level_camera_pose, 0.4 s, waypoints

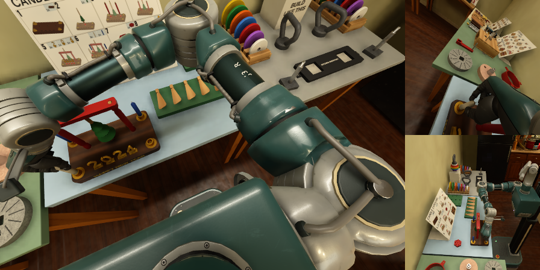R -372 414 94, 4 100 1, -98 4 -17, 5, tips 15 32 125, 16 61 125, 7 44 71, -10 40 62, -22 39 57. Base. Camera 1326, 0 91 42, 100 0 0
R407603274504600501402504483005t500500500i500500500m500500500r500500500l500500500 B500500500

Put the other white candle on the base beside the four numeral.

R407603274504600501402504483009t500498500i500503500m500500503r500500504l500500502
